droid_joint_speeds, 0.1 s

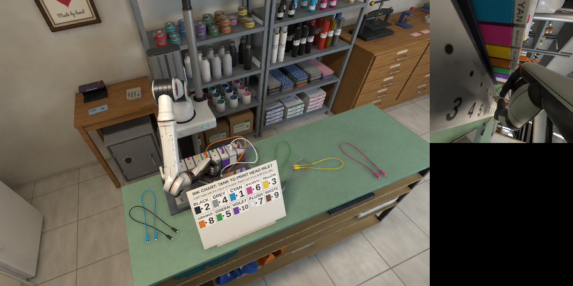R joints 17 49 92 9 113 105, 566 71 935, 30 80 -53, -93 37 3, 0, tips 23 53 154, 26 80 157, 9 64 89, -14 60 79, -31 59 72. Torso joints 585. Base. Camera 1256 -156 1960, -66 19 -73, 35 93 -7

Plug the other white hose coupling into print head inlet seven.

[0.00, 0.00, 0.00, 0.00, 0.00, 0.00, 1.00, 0.000, 0.000, 0.000, 0.000, 0.000, 0.000, 0.000, 0.000, 0.000, 0.000, 0.000, 0.000, 0.000, 0.000, 0.000, 0.000, 0.000, 0.000, 0.00]
